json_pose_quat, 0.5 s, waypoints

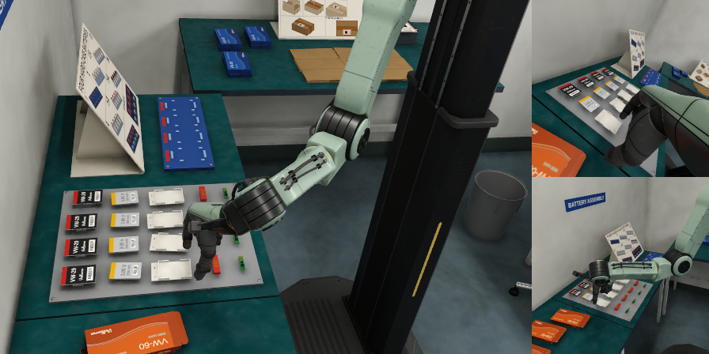R 526 265 122, 23 3 -97, 17 -99 1, 44, tips 20 13 149, 20 99 150, 8 52 90, -14 48 80. Base. Camera 628 1054 911, -23 -77 -59, -97 21 9
{"arm": {"position": [0.526, 0.265, 0.122], "rotation": [0.004, -0.990, -0.084, -0.117], "gripper": 0.044, "thumb": [0.020, 0.013, 0.149], "index": [0.020, 0.099, 0.150], "middle": [0.008, 0.052, 0.090], "ring": [-0.014, 0.048, 0.080]}, "base": [0.000, 0.000, 0.000]}

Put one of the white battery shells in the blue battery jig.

{"arm": {"position": [0.575, 0.187, 0.091], "rotation": [-0.002, -0.991, 0.006, -0.131], "middle": [0.007, 0.052, 0.090]}}
